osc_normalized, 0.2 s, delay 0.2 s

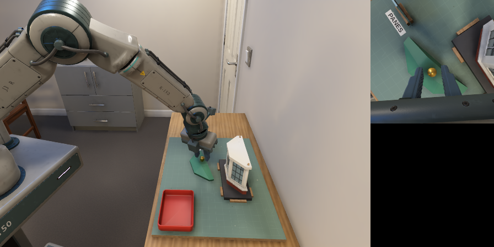R 574 342 63, 9 30 -95, 96 -28 0, 30. Camera 687 -264 554, -24 83 -51, 96 27 -1

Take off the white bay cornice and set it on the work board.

[0.068, -0.031, 0.269, 0.001, -0.003, 0.161, -0.27]
